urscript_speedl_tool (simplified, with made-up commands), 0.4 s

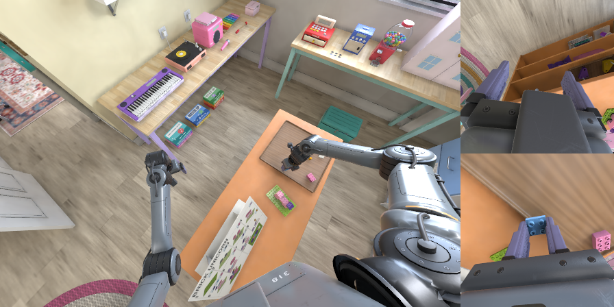R 338 883 296, 0 100 1, 95 0 30, 31. L -286 771 221, 0 100 0, 92 0 39, 94. Base. Camera 1731, 0 91 40, 100 0 0

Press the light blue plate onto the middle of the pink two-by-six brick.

right: speedl(in_tool([-0.198, -0.106, -0.059, -0.02, 0.00, -0.48]), a=5)
right: rq_move(255)
left: speedl(in_tool([0.000, 0.000, 0.000, 0.00, 0.00, 0.00]), a=5)
left: rq_move(0)
set_base([0.000, 0.000, 0.000])
